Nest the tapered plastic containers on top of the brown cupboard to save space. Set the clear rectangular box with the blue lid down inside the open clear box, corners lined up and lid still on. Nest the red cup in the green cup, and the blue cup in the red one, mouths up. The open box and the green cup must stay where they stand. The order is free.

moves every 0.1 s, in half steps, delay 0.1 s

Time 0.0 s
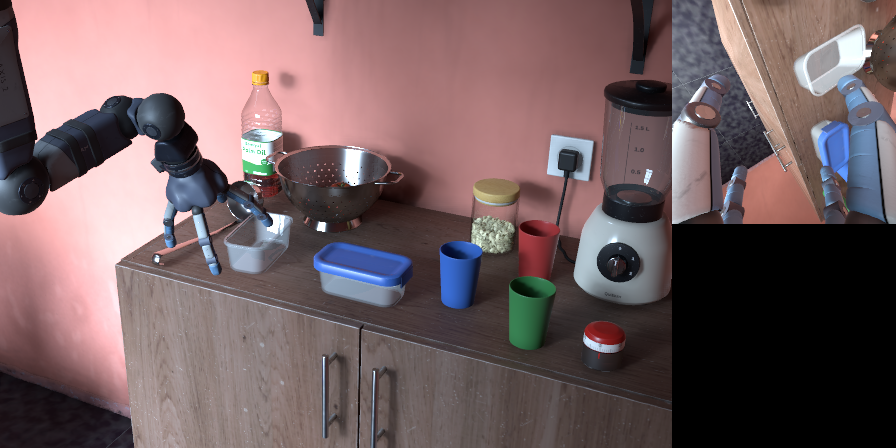C524 R451658601526591534596474495150t500414647i586500647m500586647r414500647e386618551

hold
Ri503500499r497500499
Ri511500495r489500495
Ri517500491r483500491
Ri519500489r481500489
Ri516500489r484500489
Ri512500491r488500491
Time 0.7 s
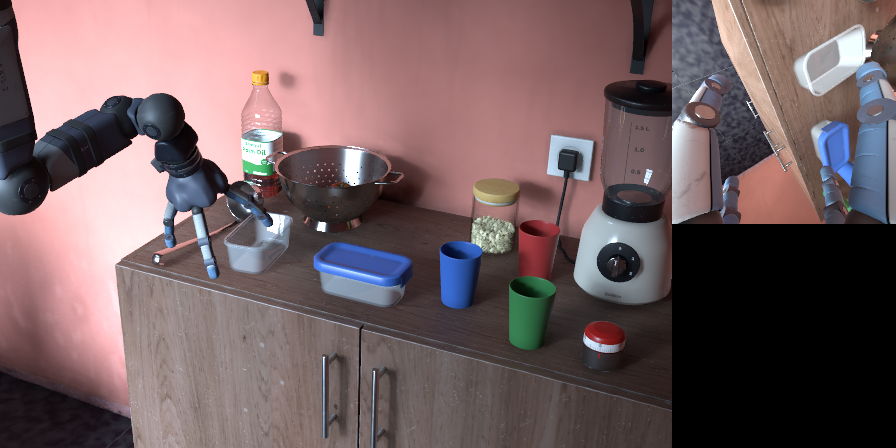C524 R451658601526591534596474495150t500414647i606500636m500586647r394500636e386618551

Ri508500493r492500493
Ri505500496r495500496
hold
B502497500
B506488500
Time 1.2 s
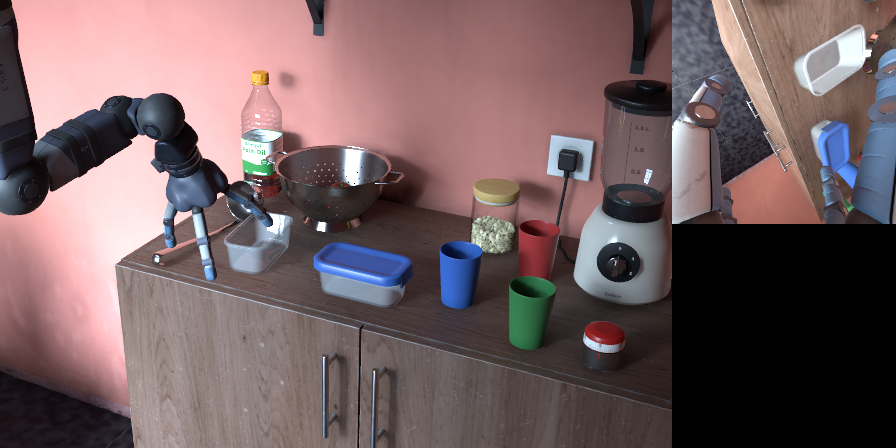C524 R451658601526591534596474495150t500414647i615500629m500586647r385500629e386618551

B511476500
B516464500
B520454500
B524447500
B526443500
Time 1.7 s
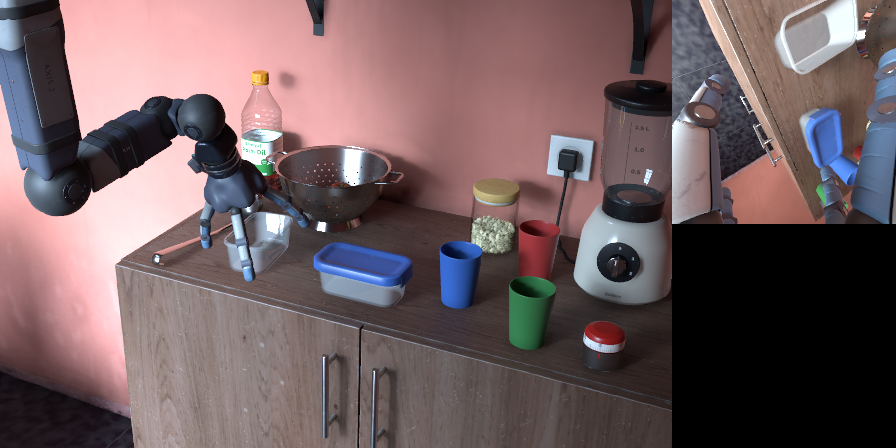C524 R470658600526590534596474495150t500414647i615500629m500586647r385500629e402618551

B527442499
B526444499
B523449500
B520456500
B516464500
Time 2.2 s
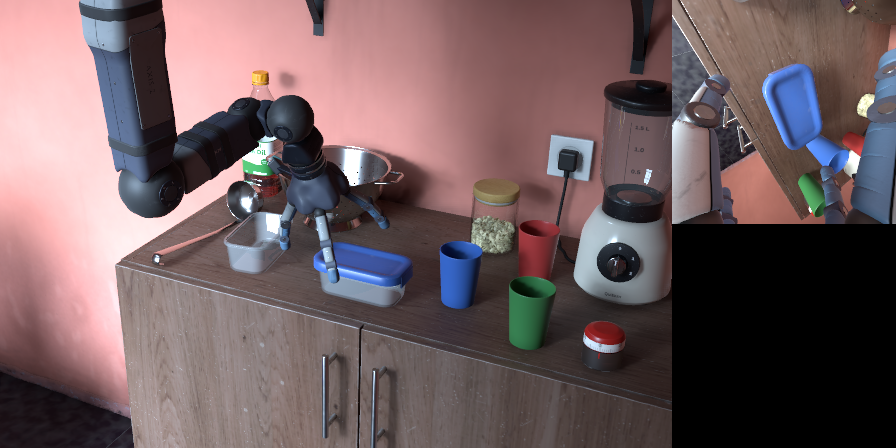C524 R505658598526591533596474495150t500414647i615500629m500586647r385500629e440618549

B508475500
B501487500
hold
hold
hold
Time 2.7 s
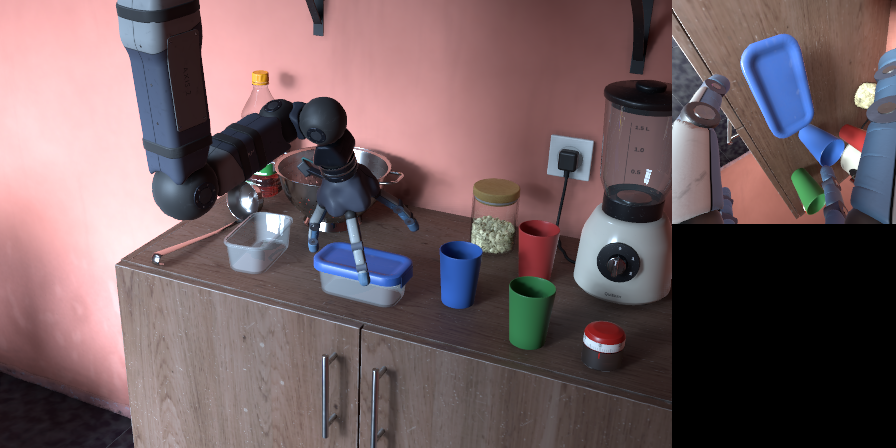C524 R512658597526591533596474495150t500414647i615500629m500586647r385500629e447618548

hold
hold
R531496507500510497500t500502500m500498500
R563490517498520494500t500506500m500495500
R591484526499526493500t500509500m500492500
R596480526503530490500t500510500m500490500e546492540
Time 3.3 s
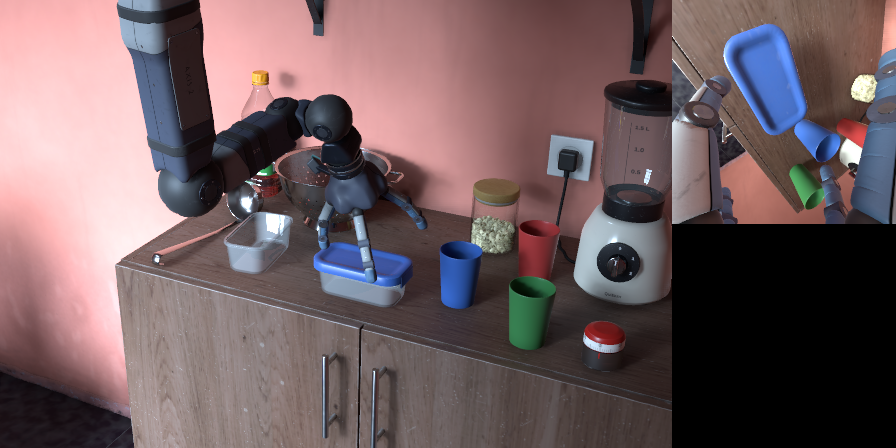C524 R518657599530590531595472488150t500417647i615500629m500583647r385500629e450617551

R604470533506532488500t500510500m500490500e545490536
R600470534507530489500t500507500m500490500e547486532
R599464537510528490500t500505500m500489500e553482532
R598462538514528492500t500505500m500496500e556480533
R596458539517526492500t500506500m500496500
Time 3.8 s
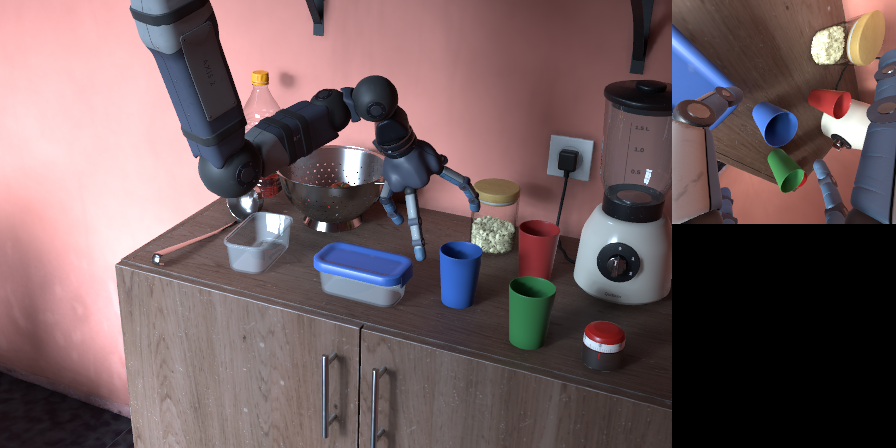C524 R546650607545586525586466461120t500431647i615500629m500567647r385500629e463614561

R595454540519526492500t500501500m500496500
R590452541522526496500t500509501i496500503m500478499r504500503
R589450543524524499500t500498500i500500501m500499500r500500501
R587448541527524502500t500501499i501500499m500504499r499500499
R583446539528524504500t500501499m500508500
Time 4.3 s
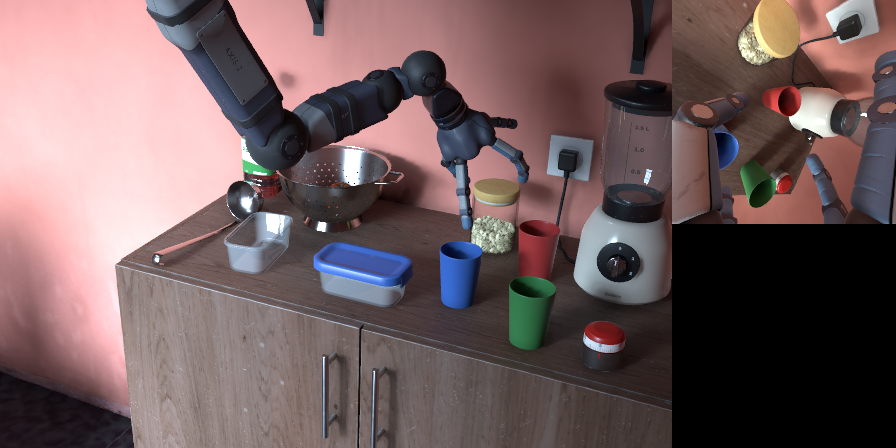C524 R571638618555579527572472436099t500439648i612500631m500553647r388500631e480606569

R575446535527524509500t500502500m500504500
R568448529527522512500
R552456518523518513500m500501500
R533468510517512512500
R516484505511506507500
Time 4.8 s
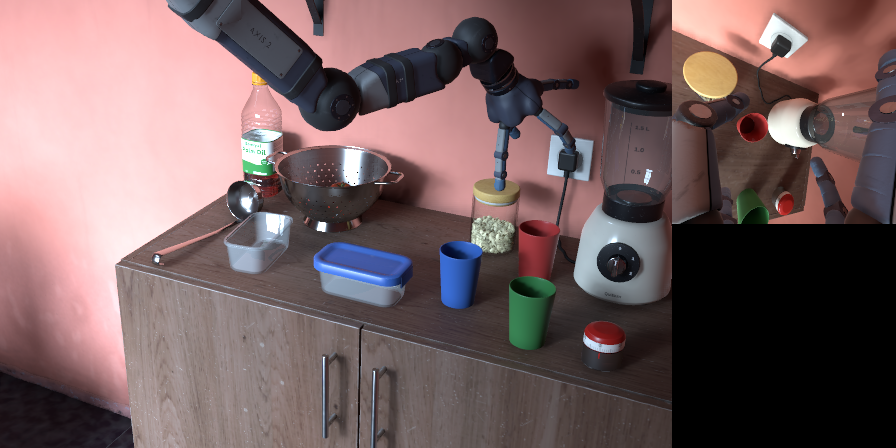C524 R590625626555577534558494418108t500438647i614500629m500562647r386500629e499591573

hold
R500500500
R500500500500500500500
R500500500
hold
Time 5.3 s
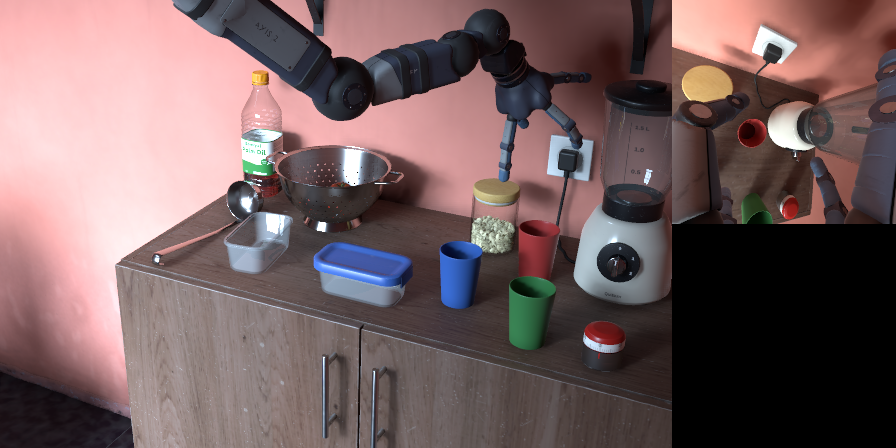C524 R593623626554577535555500417108t500438647i614500629m500562647r386500629e502588572

hold
R500508500e500510500
R500522500e500524500
R500538500e498538501
R500550500e498544501
R500556500e497546500
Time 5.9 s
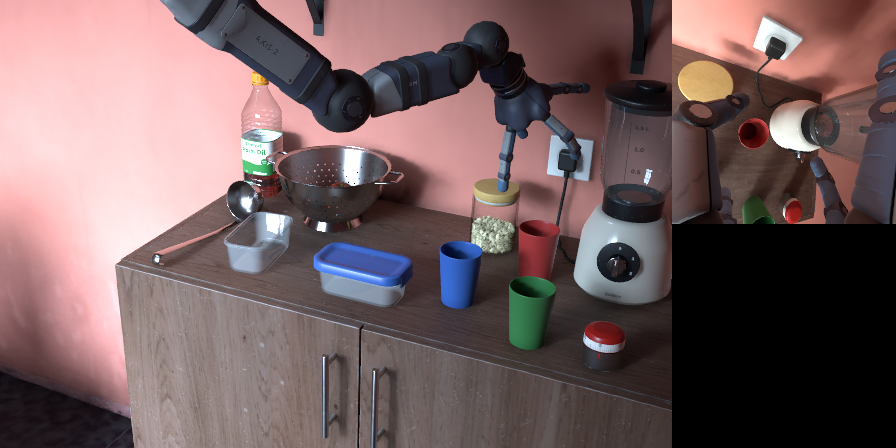C524 R593629626554577535555500417108t500438647i614500629m500562647r386500629e502593572

R500548500e497544500
R500542500e498542501
R500538500e500542500
R500542500e500542500
R500540500e500542500
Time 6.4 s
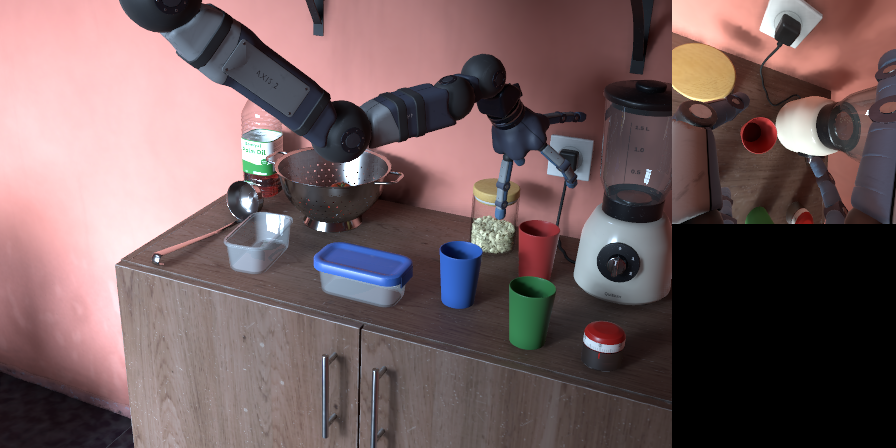C524 R593641626553577535555500417108t500438647i614500629m500562647r386500629e502605572

R500538500e500542500
R500530500e503540500
R500516500e503526500
hold
hold
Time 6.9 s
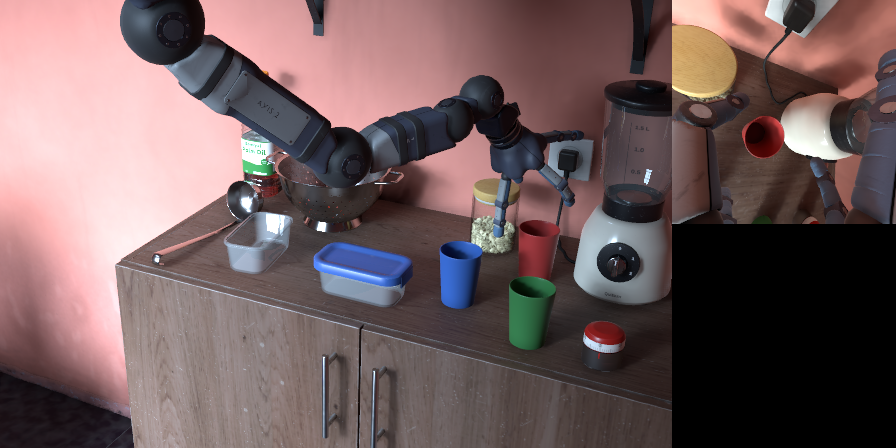C524 R593649626554577535555500417108t500438647i614500629m500562647r386500629e502615572

R500502500
hold
hold
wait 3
R499522496t500502500m500498500
R498544491t500506500m500495500
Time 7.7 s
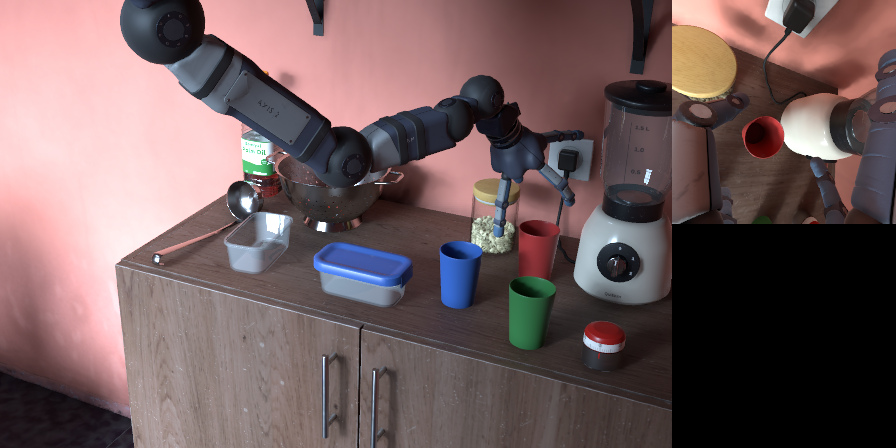C524 R593649626554577535555500417108t500438647i614500629m500562647r386500629e502615572

R497560490t500509500m500492500
R497566492t500510500m500490500
R496566495m500489500
R499558498t500505500m500488500
R500546500t500506500m500488500
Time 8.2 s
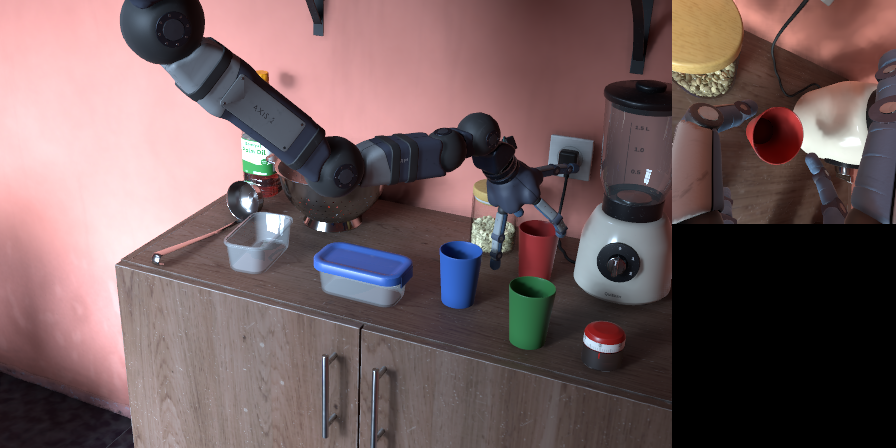C524 R592665624553577535555500417084t500450647i614500629m500550647r386500629e499618571

R500534500t500509500m500494500
R500518500t500506500m500495500
Rt500506499m500496499
Rt500503499m500496499
Rt500506498i496500503m500491498r504500503
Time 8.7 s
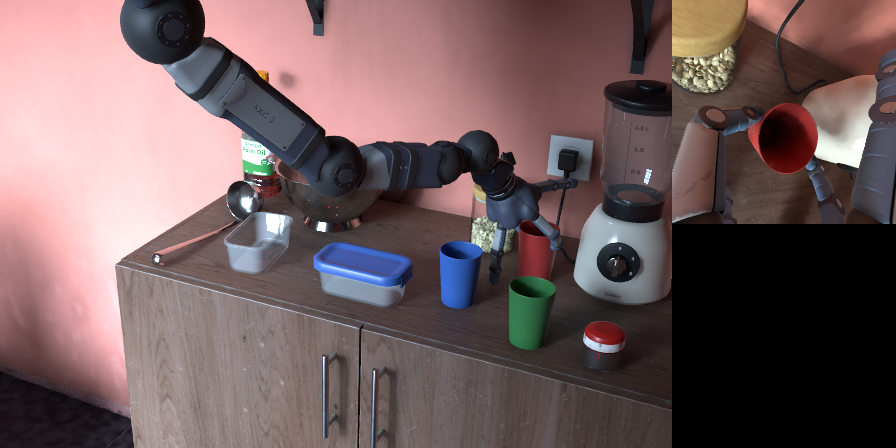C524 R592671625553577535555500417067t500458647i614500629m500541647r386500629e499618571

Rt500507498i494500505m500489497r506500505
Ri494500505r506500505
Ri494500505r506500505
Ri494500505m500489498r506500505
Ri493500505r507500505
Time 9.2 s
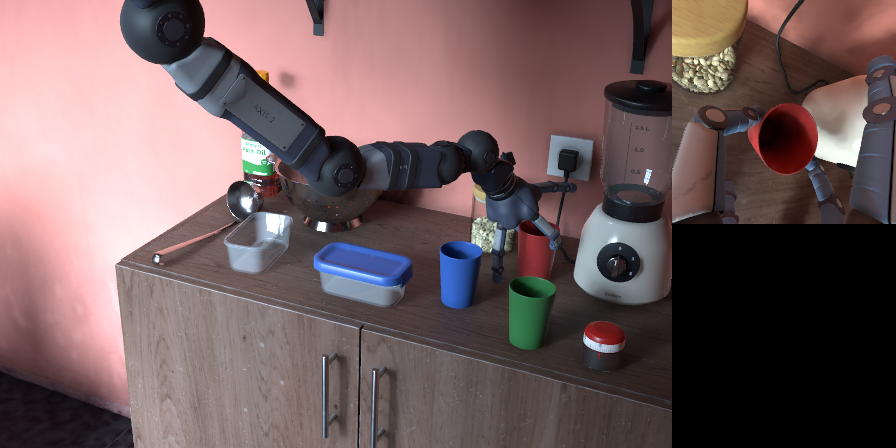C524 R592671625553577535555500417065t500459646i607500635m500540646r393500635e499618571

R500494500i493500504r507500504e498494501
R500482500i493500504r507500504e498482501
R500468500i493500504r507500504e498468501
R500456500i493500504r507500504e498460501
R500446500i493500504r507500504e497458500
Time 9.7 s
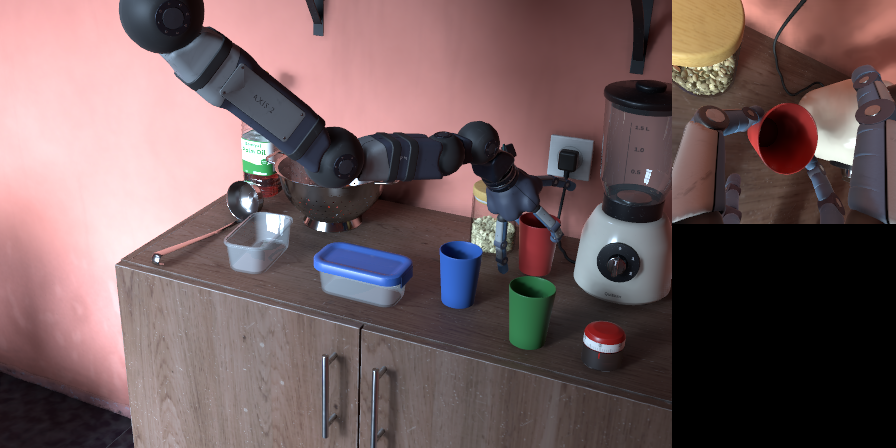C524 R592666625554577535555500417065t500459646i597500642m500540647r403500642e499615571

R500448500e497460500
R500458500e500460500
R500464500e500460500
R500460500e498460501
R500458500e498460501
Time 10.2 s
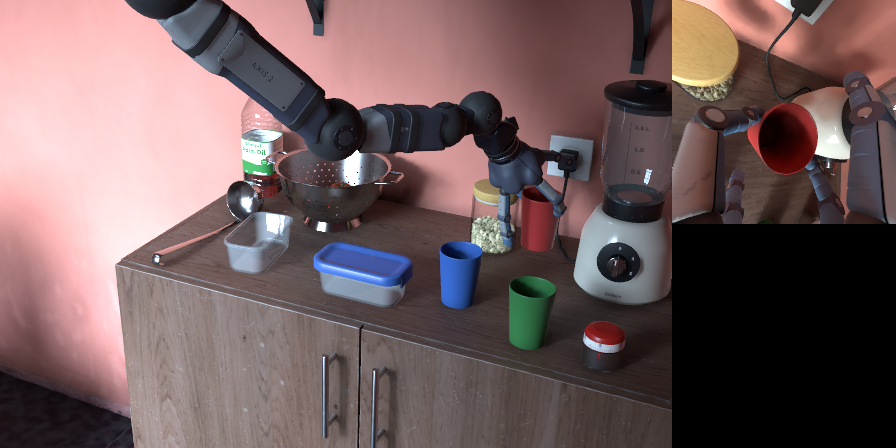C524 R592654625553577535555500417065t500459646i591500645m500540647r409500645e499604571

R500462500e498460501
R500464500e500460500
R500460500e500460500
R500460500e498460501
R500460500e498460501
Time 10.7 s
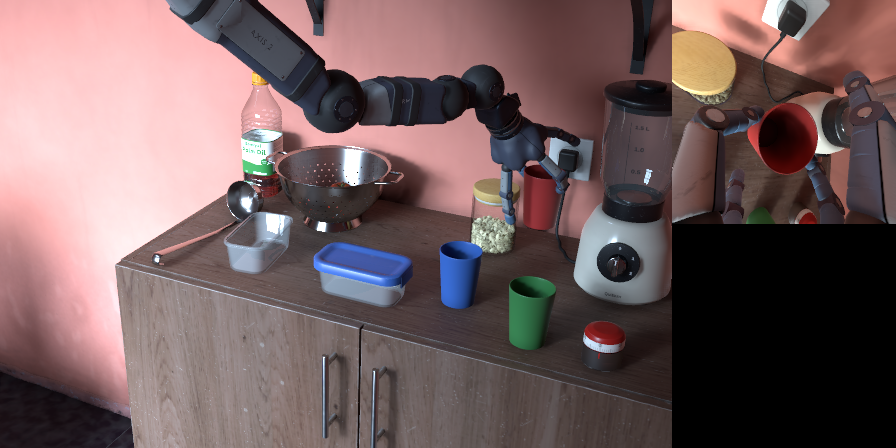C524 R592643625554577535555500417065t500459646i591500645m500540647r409500645e499593571

R500460500e498460501
R500462500e500460500
R500472500e500460500
R500486500e498472501
hold
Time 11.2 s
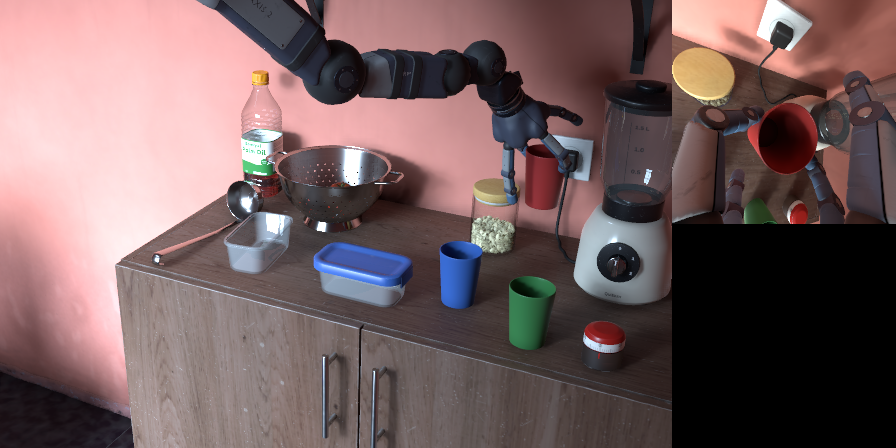C524 R592634625554577535555500417065t500459646i591500645m500540647r409500645e499581571

hold
hold
hold
R500494497500502500500
R497476482500504500500
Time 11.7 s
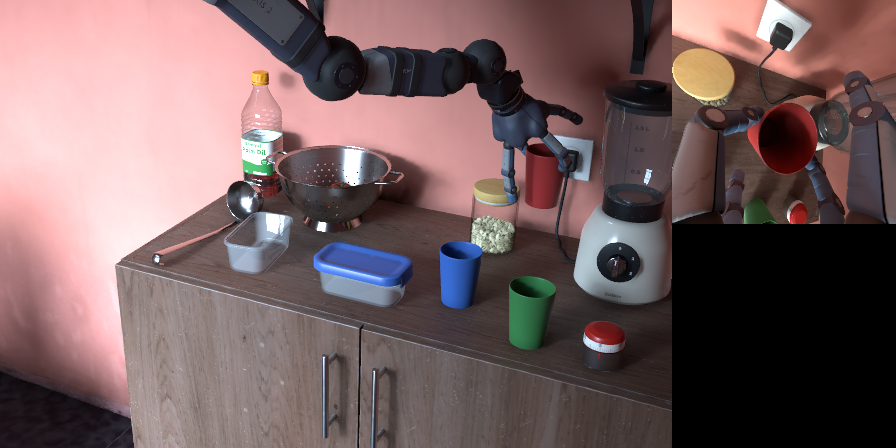C524 R592633624554577535555500416065t500459646i591500645m500540647r409500645e499581571

R489464463500506500500
R483478432500510500500
R477504409500514500500
R473522397500516500500
R473528397500518500500
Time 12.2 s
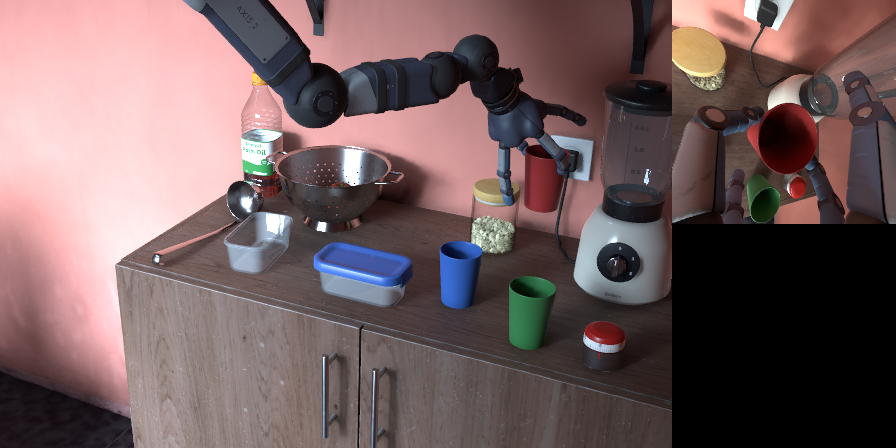C524 R588630608557577530547500412065t500459646i591500645m500540647r409500645e493589564

R474532398500520500500
R473532400500520500500
R473532400500520500500
R474530401500520500500
R478526416500518500500
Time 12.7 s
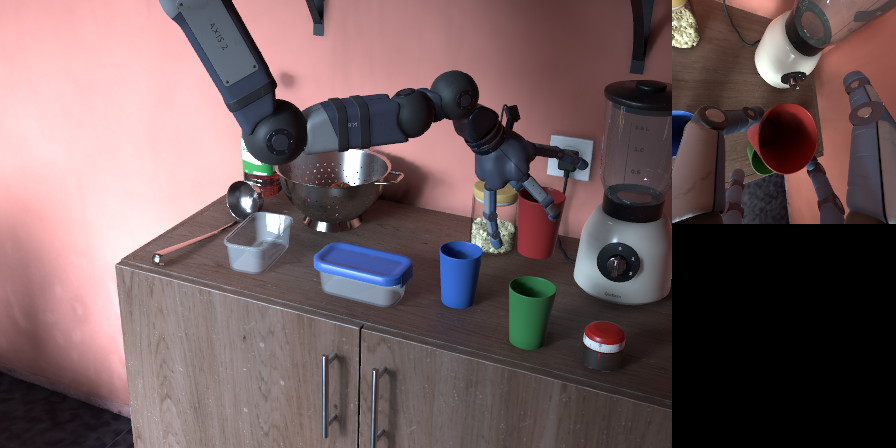C524 R581639581561577520531500405065t500459646i591500645m500540647r409500645e479598553

R484520437500514500500
R493512465
R497504487
hold
R500500500498502501500
